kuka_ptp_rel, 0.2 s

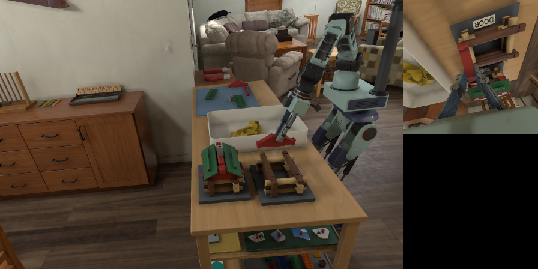R joints -48 45 2 71 -25 52 64, 534 459 191, 39 -1 -92, 2 100 -1, 22. Torso joints 388. Base. Camera 844 1419 764, 2 -87 -49, -100 3 -9

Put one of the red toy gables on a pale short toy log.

PTP_REL {A1 -0.53, A2 1.03, A3 -0.15, A4 -0.43, A5 -0.29, A6 -0.75, A7 0.44}
GRIP(0.0)
